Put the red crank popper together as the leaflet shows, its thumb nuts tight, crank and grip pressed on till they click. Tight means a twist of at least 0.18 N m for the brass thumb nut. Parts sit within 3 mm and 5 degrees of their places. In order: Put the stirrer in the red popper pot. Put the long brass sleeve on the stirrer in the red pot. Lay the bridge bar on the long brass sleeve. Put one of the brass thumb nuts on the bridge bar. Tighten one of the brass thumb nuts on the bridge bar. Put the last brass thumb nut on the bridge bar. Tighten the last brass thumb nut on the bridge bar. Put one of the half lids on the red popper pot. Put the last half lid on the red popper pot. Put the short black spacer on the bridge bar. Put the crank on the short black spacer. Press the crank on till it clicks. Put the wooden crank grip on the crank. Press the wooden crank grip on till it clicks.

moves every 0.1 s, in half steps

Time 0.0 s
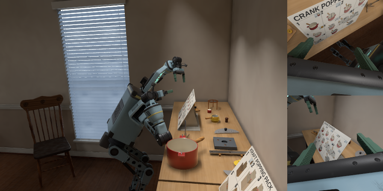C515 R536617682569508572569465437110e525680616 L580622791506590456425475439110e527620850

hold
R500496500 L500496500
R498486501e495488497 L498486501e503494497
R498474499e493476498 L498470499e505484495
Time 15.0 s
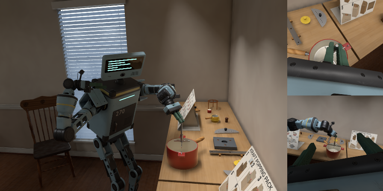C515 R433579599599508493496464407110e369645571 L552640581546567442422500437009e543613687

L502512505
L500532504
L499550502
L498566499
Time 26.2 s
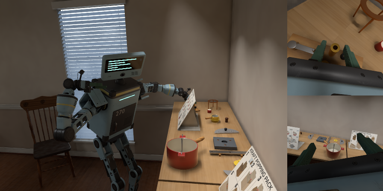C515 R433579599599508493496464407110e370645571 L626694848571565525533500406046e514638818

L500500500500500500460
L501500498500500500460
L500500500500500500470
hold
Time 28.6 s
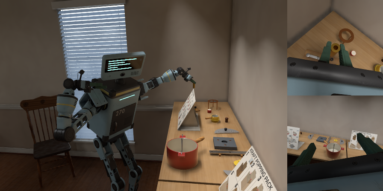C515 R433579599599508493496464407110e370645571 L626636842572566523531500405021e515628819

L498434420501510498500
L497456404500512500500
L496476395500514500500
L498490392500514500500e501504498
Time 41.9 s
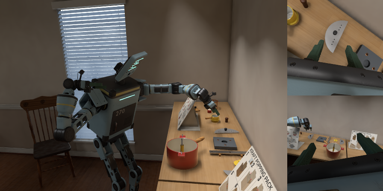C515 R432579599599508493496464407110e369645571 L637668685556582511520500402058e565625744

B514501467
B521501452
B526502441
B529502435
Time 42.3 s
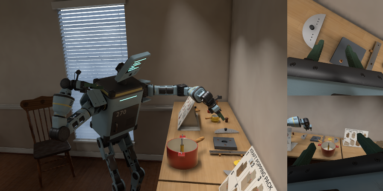C515 R425579595598508480484464408110e359645576 L639668653557582503506500400058e576625721

B529502434
B527502439
B522501449
B516501462
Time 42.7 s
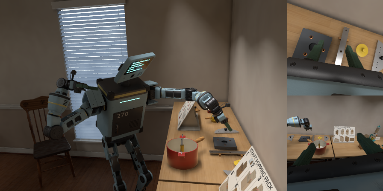C515 R416579591592508462467464413110e347645584 L636669608557582493488500401058e586625686

B509501478
hold
hold
hold
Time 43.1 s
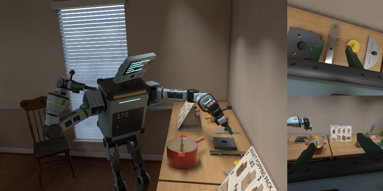C515 R413579591591508458464464414110e344645586 L635668599556582491484500401058e588625679

hold
hold
hold
hold
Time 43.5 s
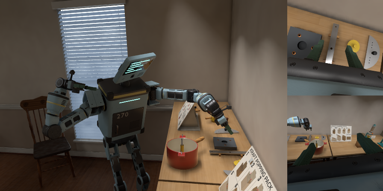C515 R413579591591508458464464414110e344645586 L634668599556582491484500401058e588625679

hold
L499524498
L499548498
L497568500
L496574498
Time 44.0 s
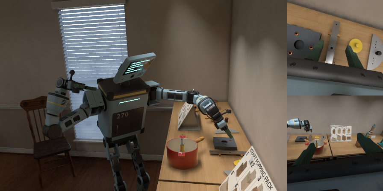C515 R413579590591508458464464414110e344645586 L634677599556582491484500401058e587629679

L496578498
L499570498
L499558498
L500546500
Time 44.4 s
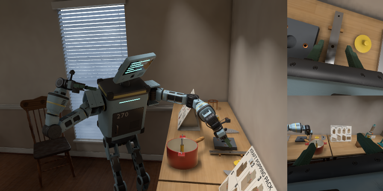C515 R413579590591508458464464414110e344645586 L633693598556582491484500401058e586636678

L500526500
hold
hold
hold
hold
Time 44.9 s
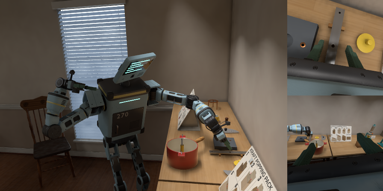C515 R413579591591508458464464414110e344645586 L633696599556582491484500401058e586637678

hold
hold
L498500501
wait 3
L507518500
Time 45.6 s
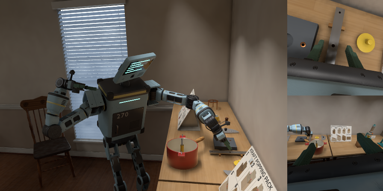C515 R413579591591508458464464414110e344645586 L633696599556582491484500401058e586637678

L514538499
L512542499500502497500
L507536500
L504532499
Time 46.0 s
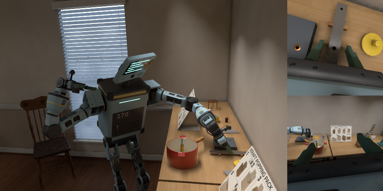C515 R413579590591508458464464414110e344645586 L636705599557581491483500401058e584641676

L500528500
L500516500
hold
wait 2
L500500500500500500460
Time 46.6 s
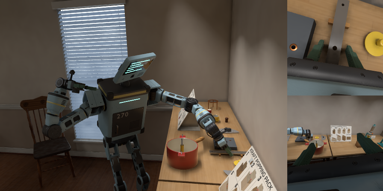C515 R413579591591508458464464414110e344645586 L636708599557581491483500401058e584643675

L500500500500500500460
L500500500500500500460
L500500500500500500460
L500500500498500501468
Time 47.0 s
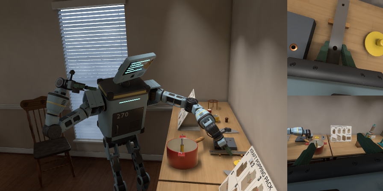C515 R413579591591508458464464414110e344645586 L636708599557581491483500401032e584643675

hold
L500490500
L500474500
L500460500
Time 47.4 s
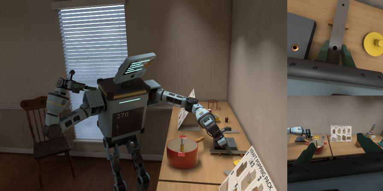C515 R413579590591508459464464414110e344645586 L636706599557582490483500401032e584642676

L498458501
L500470500
L500486500
hold
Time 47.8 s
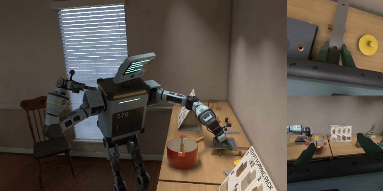C515 R413579591591508458464464414110e344645586 L636699599557582490483500401032e585639677

hold
hold
L500464500
L500430500e509462506
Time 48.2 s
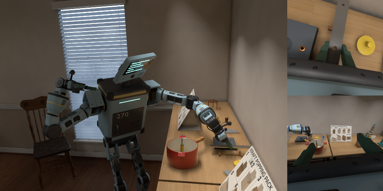C515 R413579590591508458464464414110e344645586 L636694598557581490483499401032e586638678

L498404501
L497398502503500500500
L490394497501504502500
L480396492500508500500
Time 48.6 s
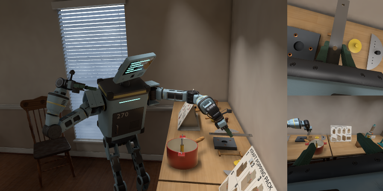C515 R413579590591508458464464414110e344645586 L634672598556582489481500402032e587628679

L458406486500516500500
L438420478500522500500
L420444471500530500500
L408468465500536500500
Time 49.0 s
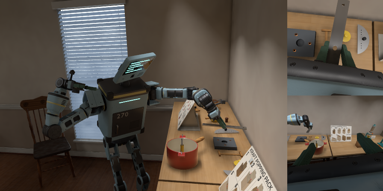C515 R413579591591508458464464414110e344645586 L619656593553582478462500407032e588621681

L404486463502536499500
L401496463500536500500e498494494
L401500463500538500500e497494492
L403500464500538500500
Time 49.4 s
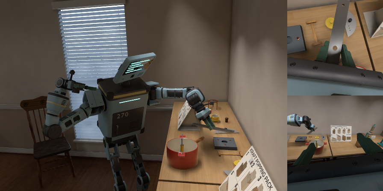C515 R413579591591508459464464414110e344645586 L598655585546581464438500422032e588620680

L401500465500538500500
L401502465501538502500
L400500464501538502500
L401500465500536500500
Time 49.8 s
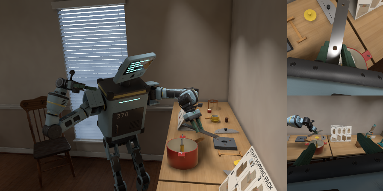C515 R413579590591508458464464414110e344645586 L576655578533582453418500443032e586621675

L399500467500536500500e488496469
L399500467500538500500e484494465
L401500468500538500500e481500464
L399498467498538501500e479500464
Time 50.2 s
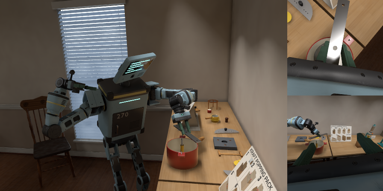C515 R413579591591508458464464414110e344644586 L554655571519582445405500468032e582621668

L399500467498536501500
L401502468500536500500
L399500469500538500500
L399498469500538500500
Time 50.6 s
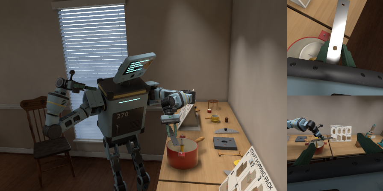C515 R413579590591508458464464414110e344645586 L531655564503582442400500496032e576622658

L401498468500536500500
L399500469500536500500e462498454
L400500471498538501500e457498454
L400498471500538500500e452500454
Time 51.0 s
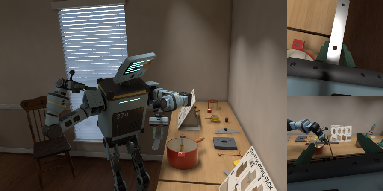C515 R413579591591508458464464414110e344645586 L509655557486582444403500524032e567622648

L400496471500538500500e450502455
L401502473500536500500e446506455
L414498476498530501500e449504463
L432496480498524501500
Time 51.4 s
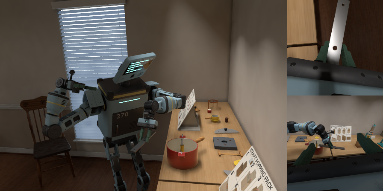C515 R413579590591508458464464414110e344644586 L489655552472581449412500548032e555622638

L464502491500514500500
L489500498
hold
hold
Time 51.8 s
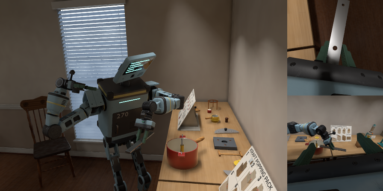C515 R413579591591508458464464414110e344645586 L486655551470581450414500551032e552622636

B500500501
B500503509
B500509525
B500515542
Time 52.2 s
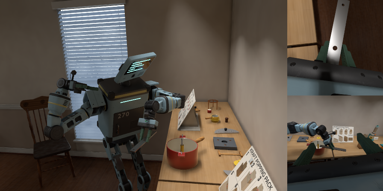C515 R419579590593507463468465412110e349645584 L494655554473582449412500547032e555622640

B501519555
B501522563
B500523565
B500522562
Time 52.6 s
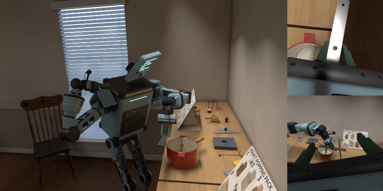C515 R447579591598508481485464408110e377645572 L527655570483581444404500529032e569622665

B500519555
B500515543
B500509527
B501503510
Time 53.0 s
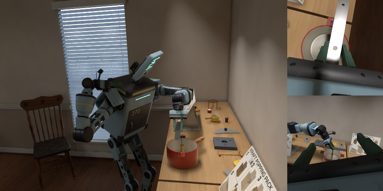C515 R464579595599508493496464407110e399645567 L545655583489581443402500518032e577623685

hold
hold
hold
hold
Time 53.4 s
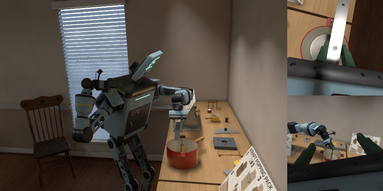C515 R462579594599508492496464407110e399645567 L544655582489581443402500518032e577622685

hold
hold
L500502500
L501520502
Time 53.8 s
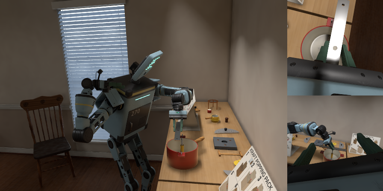C515 R462579594599508492496464407110e399645567 L544656582489581443402500518032e577623685

L503540503
L502548501
L500542500
L498526501
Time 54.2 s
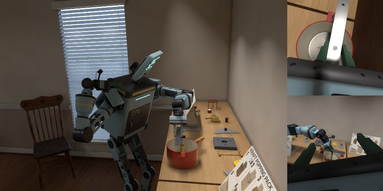C515 R463579594599508492496464407110e399645567 L545666583489581443402500518032e578628686

hold
hold
hold
L512500499500502500500
L524502495
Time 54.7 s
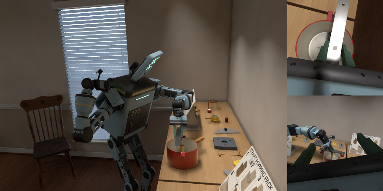C515 R463579594599508492496464407110e399645567 L546666583489581443402500519032e578628686

L528502496
L524502497
L514504498
L504508499
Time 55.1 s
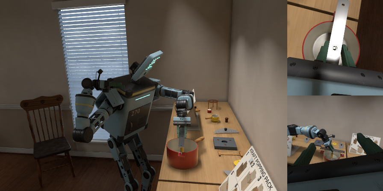C515 R463579594599508492496464407110e399645567 L550667582489581443402500519032e578629687

L500516500
L500522500
L500526500
L500528500
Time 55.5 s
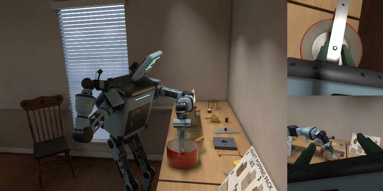C515 R463579594599508492496464407110e399645567 L550671582489581443402500519032e578632687

L500528500
L500522500
L500514500
hold
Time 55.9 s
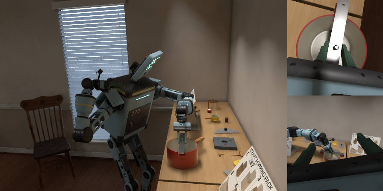C515 R463579594599508492496464407110e399645567 L550676582489581443402500519032e578634687

hold
hold
L498504501
L500512500
L500516500
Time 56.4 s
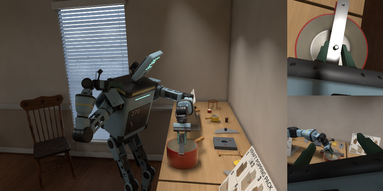C515 R463579594599508492496464407110e399645567 L550678582489581443402500519032e578635687

L500514500
L500508500
hold
hold
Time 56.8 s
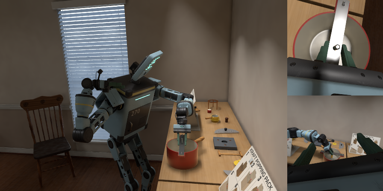C515 R463579594599508492496464407110e399645567 L550680582489581442402500519032e578636687

L500502500501500502526
hold
hold
L500500500
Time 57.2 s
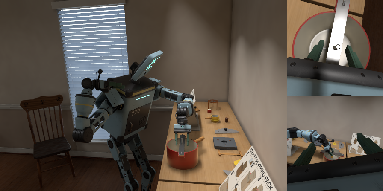C515 R463579594599508492496464407110e399645567 L550680582488581443402499519058e578636687

hold
hold
L502466506
L501432512
L502406514
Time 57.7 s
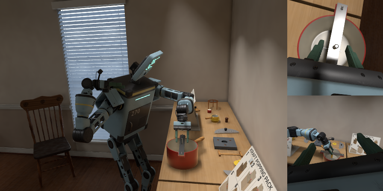C515 R463579594599508492496464407110e399645567 L551672583488581442402499519058e579633688

L499400513
L500392506
L500394506
L503400518502498499500
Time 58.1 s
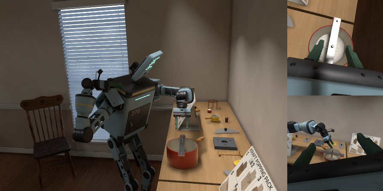C515 R463579594599508492496464407110e399645567 L551650585488581443402499519058e580621688

L509410539
L517438568504496501500
L521468592506494500500e538478568
L525488603508494500500e539486580
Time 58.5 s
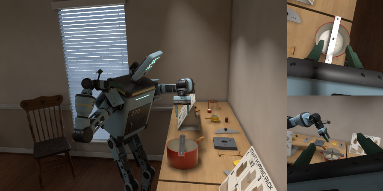C515 R463579594599508492496464407110e399645567 L554635598490583444401499516058e585613698

L524498608509496502497
L523502606509496502497
L524508608509494502500
L524504608509494502500
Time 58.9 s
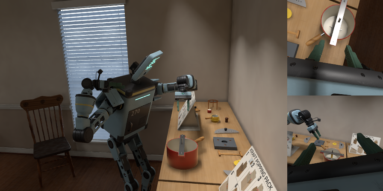C515 R463579594599508492496464407110e400645567 L560635622492585449401498512055e592613717

L524504608509494502500
L524502608509494502500
L524504608509494502500
L526504607509494502500e496498599
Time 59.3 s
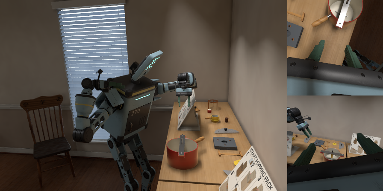C515 R463579594599508492496464407110e400645567 L565635645494588453400497507055e595614738

L526504607509494502500
L524502608509494502500
L523502606509494502497
L523502606509494502500
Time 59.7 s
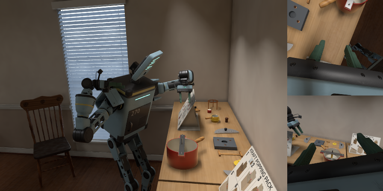C515 R463579594599508492496464407110e400645567 L571635669496591458400496502052e592615760

L524502608509496502500
L524504608509496502500
L524504608508494500500
L524502608508494500500
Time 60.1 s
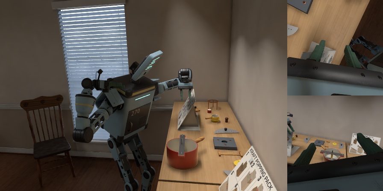C515 R463579594599508492496464407110e400645567 L576636692497593463400496497052e582618782

L524500608509494502500
L525502605509494502500
L525502605509494502500
L524502608509494502500e434512560
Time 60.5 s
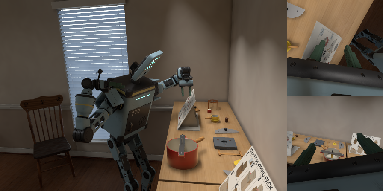C515 R463579594599508492496464407110e400645567 L582636716498595469400495492052e567619800

L524500608508494500497
L523500606508494500500
L523502606509494502500
L524502608509494502500
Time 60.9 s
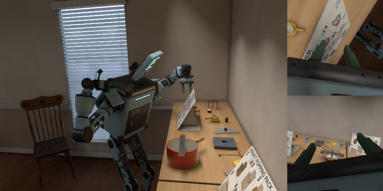C515 R462579594599508492496464407110e399645567 L587636739499597474401495488049e553622810

L524502608508494500500e432486531
L523502606508494500500e429466528
L523502606508494500500e431452521
L525500605508494500500e435442514
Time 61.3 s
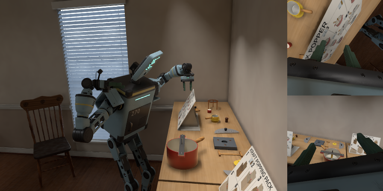C515 R462579594599508492496464407110e399645567 L593636763499598480402496483049e538616816

L523502606508494500500e444442507
L523500606506494500500e452438499
L524500608508492500497e463436494
L523500606508492500500e481458493
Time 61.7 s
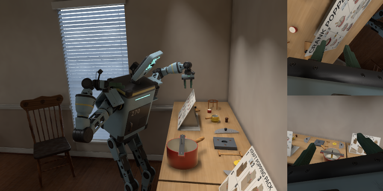C515 R463579594599508492496464407110e400645567 L598636786500599485402496478046e527602817

L523502606508494500500e496480495
L526504607508494500500e506476490
L526502607508494500500e514476490
L523502606508494500500
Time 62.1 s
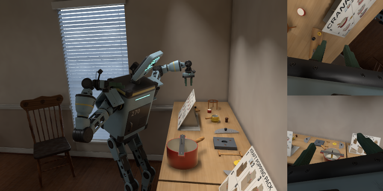C515 R463579594599508492496464407110e399645566 L604636810500600491404498474046e528597815

L525504605508494500500
L526504607508494500500
L525508605508494500500
L523526597509494502500
